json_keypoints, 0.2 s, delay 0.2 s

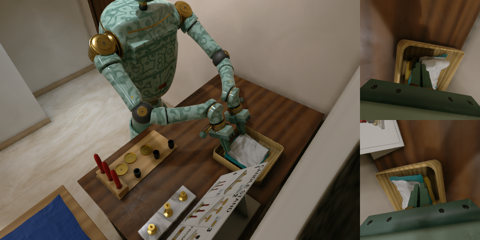R 621 -57 57, 48 1 -88, -88 2 -47, 3. L 621 75 58, 48 1 -88, 88 0 48, 2. Base. Camera 897 -651 897, -48 50 -72, 74 67 -2
{"right": {"points": [563.6, -57.5, 162.7, 630.8, -57.0, 62.6, 610.5, -56.4, 51.6]}, "left": {"points": [564.2, 73.7, 163.5, 631.1, 75.3, 63.3, 611.5, 75.3, 52.7]}, "base": [0.0, 0.0, 0.000]}

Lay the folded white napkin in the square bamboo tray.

{"right": {"points": [552.1, -56.4, 153.2, 631.2, -56.1, 61.4, 602.4, -55.2, 43.0]}, "left": {"points": [553.8, 72.7, 154.2, 632.9, 74.3, 62.4, 604.0, 74.2, 43.9]}}
